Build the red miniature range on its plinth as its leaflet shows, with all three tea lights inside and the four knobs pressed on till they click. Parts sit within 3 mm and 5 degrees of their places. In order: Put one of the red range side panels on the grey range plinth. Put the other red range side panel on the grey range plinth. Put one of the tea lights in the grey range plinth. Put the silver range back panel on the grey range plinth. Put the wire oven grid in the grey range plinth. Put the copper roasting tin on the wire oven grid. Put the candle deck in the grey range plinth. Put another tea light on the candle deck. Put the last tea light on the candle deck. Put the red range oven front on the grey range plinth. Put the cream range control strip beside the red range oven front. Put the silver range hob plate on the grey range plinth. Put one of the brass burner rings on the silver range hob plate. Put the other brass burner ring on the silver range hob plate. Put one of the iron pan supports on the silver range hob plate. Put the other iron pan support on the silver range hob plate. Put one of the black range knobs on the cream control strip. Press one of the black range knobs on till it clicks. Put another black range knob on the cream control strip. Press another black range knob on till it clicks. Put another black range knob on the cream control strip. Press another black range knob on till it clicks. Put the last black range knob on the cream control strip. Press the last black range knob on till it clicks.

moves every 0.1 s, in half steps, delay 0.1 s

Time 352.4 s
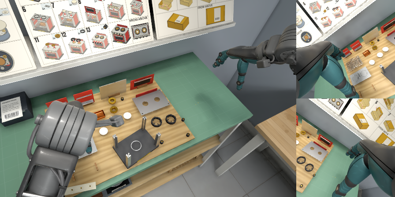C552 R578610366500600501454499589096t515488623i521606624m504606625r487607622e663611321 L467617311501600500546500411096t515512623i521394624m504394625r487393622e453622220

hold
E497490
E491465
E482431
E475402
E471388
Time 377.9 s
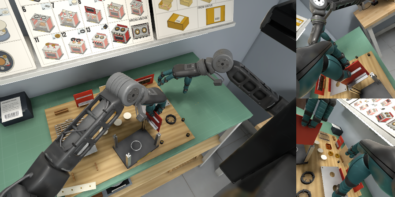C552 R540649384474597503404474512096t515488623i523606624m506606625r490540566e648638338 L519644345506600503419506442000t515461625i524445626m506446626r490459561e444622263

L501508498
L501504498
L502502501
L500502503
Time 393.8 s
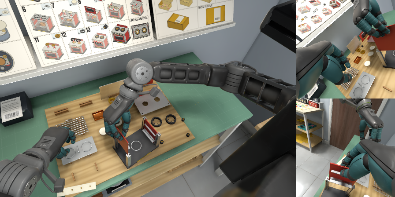C552 R491646324516594469417496445000t515539624i523553626m506555625r490541560e589616368 L451646313504597525488526404015t515468624i524438625m507438625r490460566e433580192

R496502499
R498502496
R501502498
R503504500
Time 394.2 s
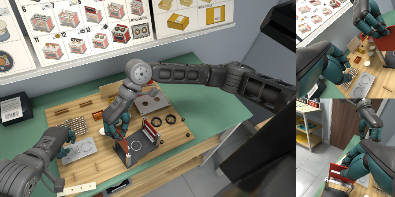C552 R490647324516594469417496445000t515539624i523553626m506555625r490541560e589616368 L451646313504597525488526404015t515468624i524438625m507438625r490460566e433580192

hold
hold
hold
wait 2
R500506503499500502500
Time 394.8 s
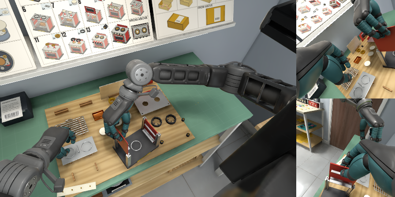C552 R490647324516594469417496445000t515539624i523553626m506555625r490541560e589616368 L451646313504597525488526404015t515468624i524438625m507438625r490460566e433580192

R500516503e504502501
R502532501
R500540500
R500548500
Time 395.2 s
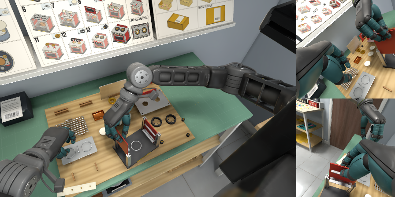C552 R491653325515594468417495445000t515539624i523553626m506555625r490541560e590618367 L451646313504597525488526404015t515468624i524438625m507438625r490460566e433580192

R500550500
R500552500
R500550500
R500546500
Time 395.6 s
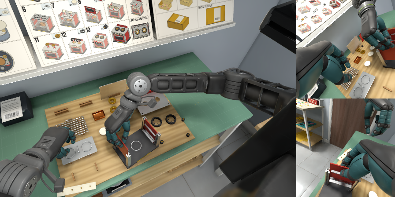C552 R491663324515594468417495445000t515539624i523553626m506555625r490541560e591622365 L451646313504597525488526404015t515468624i524438625m507438625r490460566e433580192

R500542500
R500532500
R500522500
hold
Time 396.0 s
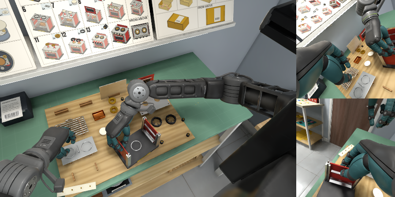C552 R491670324515594468417495445000t515539624i523553626m506555625r490541560e591625363 L451646313504597525488526404015t515468624i524438625m507438625r490460566e433580192

R500504500
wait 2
Rt501502500i500499500
Rt499500500i500501500m500500501
Rt500498500i500502500m500502500
Rt500496500i500504500m500505500
Rt500493500i500508500m500506500r500500501
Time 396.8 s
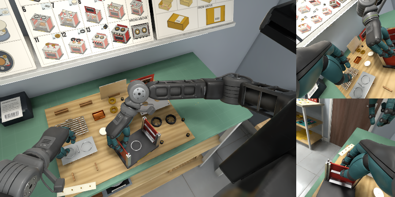C552 R491671324515594468417495445005t515536624i523556626m506557625r490541560e591625363 L451646313504597525488526404015t515468624i524438625m507438625r490460566e433580192

Rt500495500i500506500m500505500r500499503
Rr500499504
Rr500499504
hold
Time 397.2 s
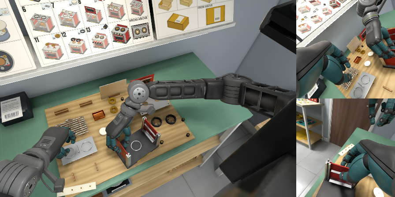C552 R491671324515594468417495445015t515532624i523561626m506562625r490540565e591625363 L451646313504597525488526404015t515468624i524438625m507438625r490460566e433580192

hold
R500482500
R499462504t500495500i500506500m500506500
R493450522504506501500t500483500i500517500m500518500e501472518
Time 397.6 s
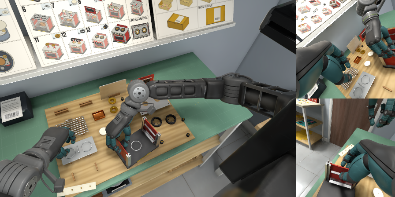C552 R491667325515594468417495445018t515530624i523563626m506563625r490540566e591624364 L451646313504597525488526404015t515468624i524438625m507438625r490460566e433580192

R489452546509512501500t500482500i500518500m500518500e505466524
R483466574515520503500t500487500e511468523
R481488590518526506500e514476518
R480516592522528507500i500502500
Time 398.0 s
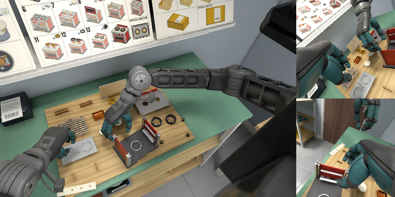C552 R487660338509597476410497456053t515513625i523581626m506581625r490540566e593618368 L451646313504597525488526404015t515468624i524438625m507438625r490460566e433580192

R484542587522530507500
R483562577522530507500
R485576568522528507500
R487580562521526505500
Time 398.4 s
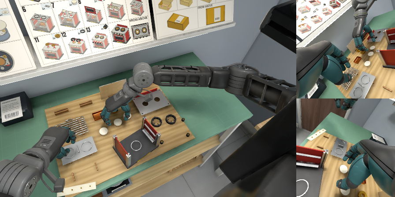C552 R483672355501599490403499474054t515512625i523582626m506581625r490540566e595619368 L451646313504597525488526404015t515468624i524438625m507438625r490460566e433580192

R488578553519524504500
R491564536514516505500
R495548516508508503500
R499528504
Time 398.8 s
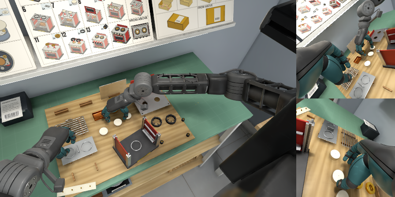C552 R481685364498600499401498486054t515512625i523582626m506581625r490540566e595623365 L451646313504597525488526404015t515468624i524438625m507438625r490460566e433580192

hold
hold
hold
hold
R500510500
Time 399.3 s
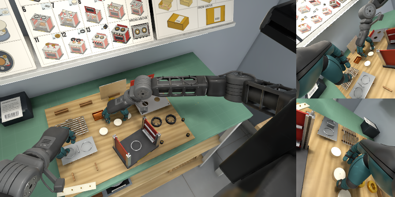C552 R481686364498600500401498486054t515512625i523582626m506581625r490540566e595623365 L451646313504597525488526404015t515468624i524438625m507438625r490460566e433580192

R500520500503500500500
R501524498
R501522498
R503520500
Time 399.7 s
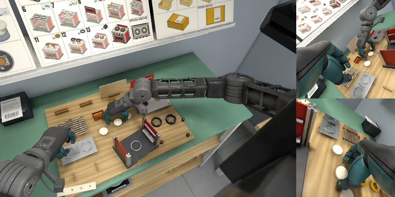C552 R481690364498600501401498486054t515512625i523582626m506581625r490540566e594625364 L451646313504597525488526404015t515468624i524438625m507438625r490460566e433580192

R500516500
hold
R498504499
hold
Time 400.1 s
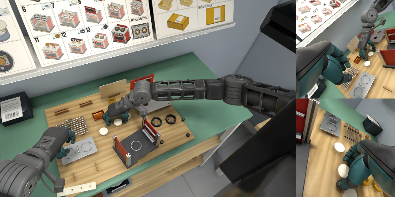C552 R481692364498600501401498486054t515512625i523582626m506581625r490540566e594626363 L451646313504597525488526404015t515468624i524438625m507438625r490460566e433580192

Rt500505500i500495500m500495500
hold
Rt500505500i500495500m500495500
Rt500504500i500494500m500495500
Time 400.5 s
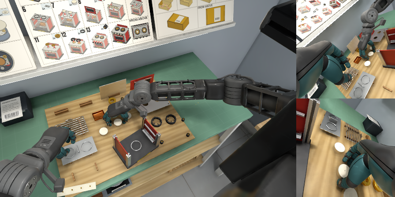C552 R481693364498600501401498486046t515516625i523577626m506577625r490540566e594626363 L451646313504597525488526404015t515468624i524438625m507438625r490460566e433580192

Rt500504500i500494500m500495500
Rt500504500i500494500m500495500
Rt500505500i500494500m500495500
Rt500505500i500494500m500495500
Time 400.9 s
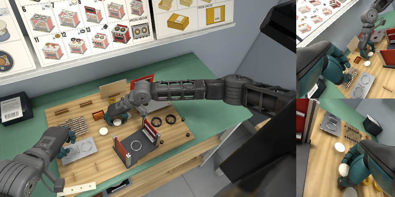C552 R481692364498600501401498486035t515520625i524569626m506570625r490540566e594626363 L451646313504597525488526404015t515468624i524438625m507438625r490460566e433580192

Rt500501500i500498500m500495500
Rt500503499i500497499m500499499
Rt501507499i500496499m500498499r500501499
Rm500499499r500500497
Rr500500497
R500500500m500498499r500500497
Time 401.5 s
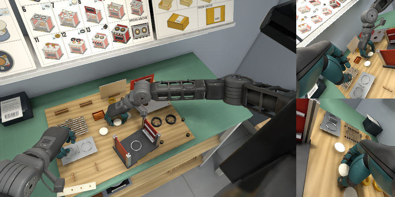C552 R481692364498600501401498486032t515520625i524567626m506568625r490540564e594626363 L451646313504597525488526404015t515468624i524438625m507438625r490460566e433580192

hold
hold
R500482500
R501466498e505482514
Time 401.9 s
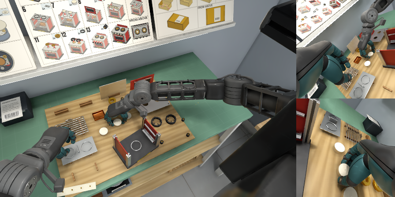C552 R482692364498600501401498486032t515521625i524568626m506568625r490540561e594625363 L451646313504597525488526404015t515468624i524438625m507438625r490460566e433580192

R507458490500502500500
R519466477500506500500
R539478449498512499500
R556488430498518499500
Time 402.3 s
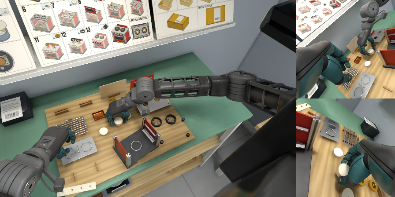C552 R485684359498600501400498491032t515521625i524568626m506568625r490540561e600624366 L451646313504597525488526404015t515468624i524438625m507438625r490460566e433580192

R567494415500522500500
R568494414500522500500
R562496419500520500500
R552498432498518499500
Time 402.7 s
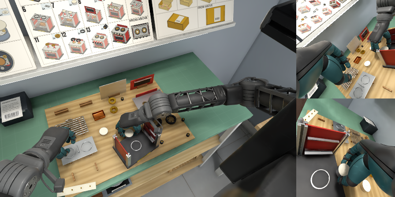C552 R499683342498600501400498506032t515521625i524568626m506568625r490540561e612629362 L451646313505597525488526404015t515468624i524438625m507438625r490460566e433580192

R535512456498512499500
R518522479
R506518492500502500500
R501508496
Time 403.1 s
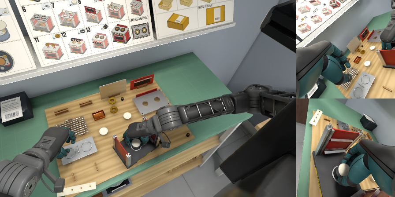C552 R504686336498600501401498512032t515521625i524568626m506568625r490540561e616633359 L451646313504597525488526404015t515468624i524438625m507438625r490460566e433580192

hold
hold
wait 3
R500504503498500499500
R501510506495500496500
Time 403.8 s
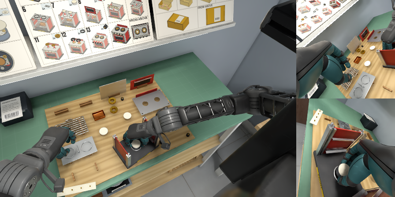C552 R504686335498600501401498512032t515521625i524568626m506568625r490540561e616633358 L451646313504597525488526404015t515468624i524438625m507438625r490460566e433580192

R501514506
R500512503
R500508500
hold
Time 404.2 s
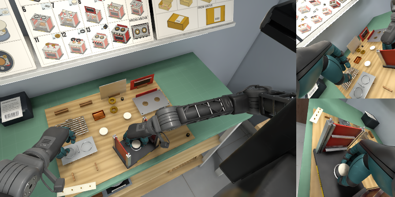C552 R504688336499600499401500512032t515521625i524568626m506568625r490540561e616633358 L451646313504597525488526404015t515468624i524438625m507438625r490460566e433580192

hold
Rt500503499i499498499m500500501
Rt500501500i500501500m500500501
Rt500498500i500503500m500502500
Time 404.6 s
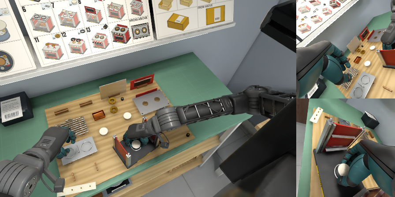C552 R504688336499600499401499512033t515520625i524567626m506567625r490540561e616633358 L451646313504597525488526404015t515468624i524438625m507438625r490460566e433580192

Rt500496500i500504500m500505500
Rt500494500i500510500m500510500r500500501
Rt500496500i500508500m500511501r500500503
Rt500500499i500504500m500506501r500500503
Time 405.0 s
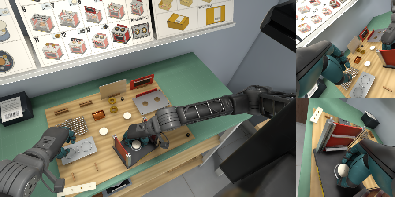C552 R504689336500600499401500512045t515515625i524575626m506574625r490540562e616633358 L451646313504597525488526404015t515468624i524438625m507438625r490460566e433580192

Rt500502500m500501501r500500503
R500500500m500499500
hold
hold
R500482500
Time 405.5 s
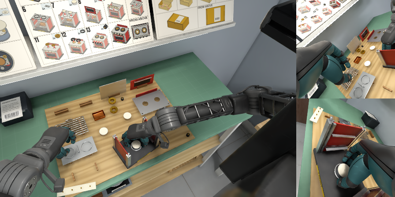C552 R504689336500600499401500512046t515516625i524577626m506577625r490540566e616633358 L451646313504597525488526404015t515468624i524438625m507438625r490460566e433580192

R500462503500502500500t500506500i500493500m500494500
R493444520499508502500t500512500i500488500m500488501e497482518
R484440538498518503500t500506500i500495500m500495501e494480518
R477444562495526506500t500506499i499497499m500498499r500500499
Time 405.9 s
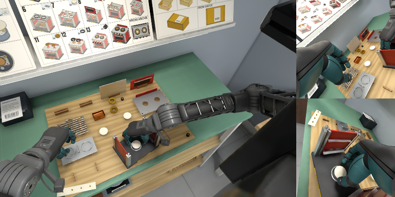C552 R503681338499600498401499516030t516524625i524568626m506569626r490540566e616630361 L451646313504597525488526404015t515468624i524438625m507438625r490460566e433580192

R473452574492534507500t499504499i500497499m500497499r500500501
R470458582492536507500t500503499i500496499m500496499r500500499
R467458582494538508500t500502500i500497500r500500498
R469462584494538508500m500498500r500500497
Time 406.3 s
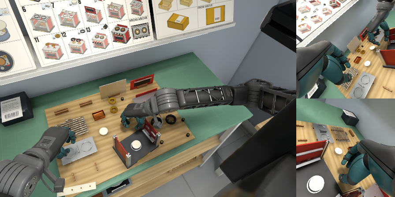C552 R497671353493600494408496538022t515528624i524565625m506566625r490540565e613629362 L451646313504597525488526404015t515468624i524438625m507438625r490460566e433580192

R470468585494536508500t500501500r500500497
R469478586494536508500m500500501r500500502e474496506
R466486587496538509500t500503500i500499500m500499500r500500501e468496504
R468494588496538509500t500500501i500501500m500501500r500500503
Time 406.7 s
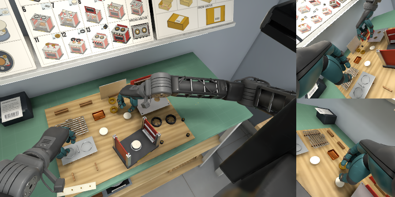C552 R491665371486599493422493562020t515529624i524564625m506565625r490540564e607628363 L451646313504597525488526404015t515468624i524438625m507438625r490460566e433580192

R468502588494536508500
R467510590494536508500m500501500
R464510590495536506500
R464510587497534508500
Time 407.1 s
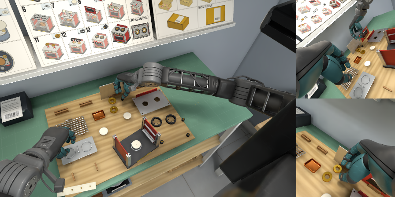C552 R483666389478597493441492580021t515529625i524565625m506565625r490540566e598628362 L451646313504597525488526404015t515468624i524438625m507438625r490460566e433580192

R461510583498528506500
R466510564499516504500
R471504543e460482503
R485502521
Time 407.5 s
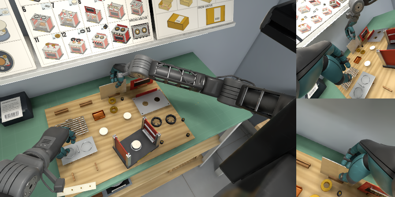C552 R476667404473596495454492589021t515529625i524565625m506565625r490540566e588626361 L451646313504597525488526404015t515468624i524438625m507438625r490460566e433580192

hold
hold
hold
hold
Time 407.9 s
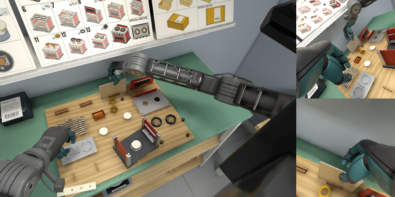C552 R475667406473596495454492589021t515529625i524565625m506565625r490540566e587625361 L451646313504597525488526404015t515468624i524438625m507438625r490460566e433580192

R499512502
R496524502498500499500
R494528501
R494522501
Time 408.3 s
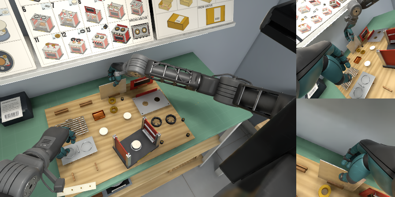C552 R474671406474596494454493589021t515529625i524565625m506565625r490540566e586626360 L451646313504597525488526404015t515468624i524438625m507438625r490460566e433580192

R497518500
R497516500
R497510500
hold
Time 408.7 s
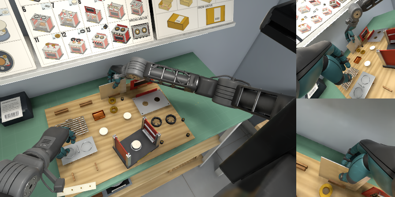C552 R473674406474596495454493589021t515529625i524565625m506565625r490540566e585627359 L451646313504597525488526404015t515468624i524438625m507438625r490460566e433580192

hold
Rt500507499i500496500m500495500
hold
Rt500506500i500496500m500495500
Rt500504500i500496500m500495500
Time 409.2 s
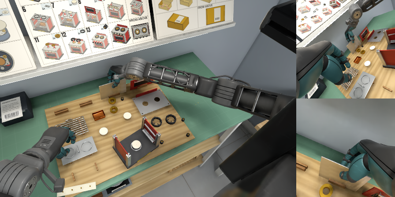C552 R473674407474596495454493589010t515535624i524561625m506560625r490540566e585627359 L451646313504597525488526404015t515468624i524438625m507438625r490460566e433580192

Rt500503500i500496500m500495500
Rt500504500i500496500m500495500
Rt500504500i500496500m500495500
Rt500499500i500496500m500495500
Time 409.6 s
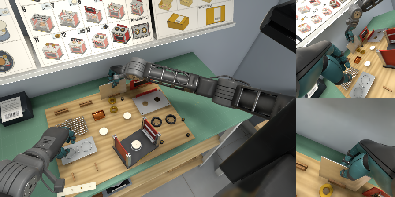C552 R473674406474596495454493589002t515538625i524556625m506554626r490540566e585627359 L451646313504597525488526404015t515468624i524438625m507438625r490460566e433580192

R500500500i500495500m500499500
Ri500495500
Rt500508498i499500499m500498499r500500499
Rt500509498i499501499m500497499r500500497
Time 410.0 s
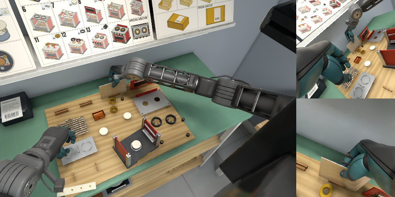C552 R473674407474596495454493589001t515537625i524553626m506553625r490540566e585627359 L451646313504597525488526404015t515468624i524438625m507438625r490460566e433580192

hold
R500498500t500505499i500498499m500497498r500500497
R500486500r500501498
R500472500r500501498
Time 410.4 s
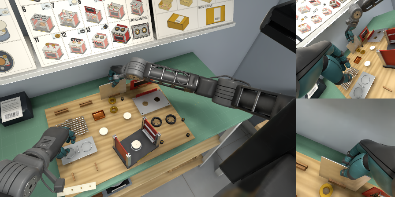C552 R473673406474596495454493589000t515539625i524554625m507553625r490541562e585627360 L451646313504597525488526404015t515468624i524438625m507438625r490460566e433580192

R499460502
R500460500
R507464490
R518470476
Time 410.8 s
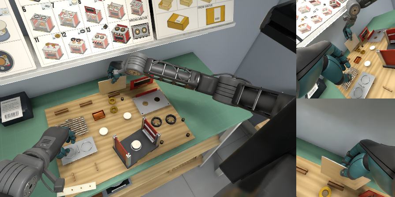C552 R474666406474596495454492589000t515539625i524554625m507553625r490541561e586625361 L451646313504597525488526404015t515468624i524438625m507438625r490460566e433580192

R535474452e547510507 L500500500
R549474429498498499500e562514506
R552468415498496499500e565514503
R547462408500494500500e554514500
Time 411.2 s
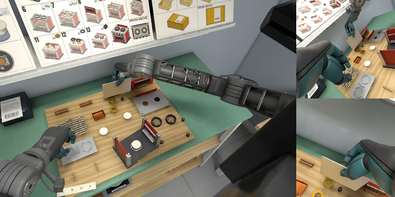C552 R482660393474596494454493588000t515539625i524554625m507553625r490541561e597628362 L451646313505597525488526404015t515468624i524438625m507438625r490460566e433580192

R539456402500490500500e543510499
R533456400498488499500e530506500
R529452400498488499500e521502498
R529452400498488499500e514502498
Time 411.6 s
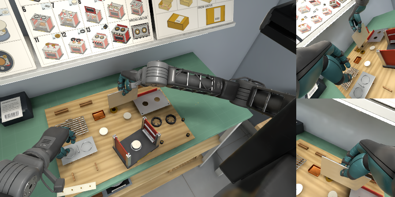C552 R490651373474596493448492585000t515539625i524554625m507553625r490541561e605629362 L451646313504597525488526404015t515468624i524438625m507438625r490460566e433580192

R529452400498486499500e508502499
R528454401498486499500e501502498
R524458409498488499500e494502498
R522466419498490499500e491502499
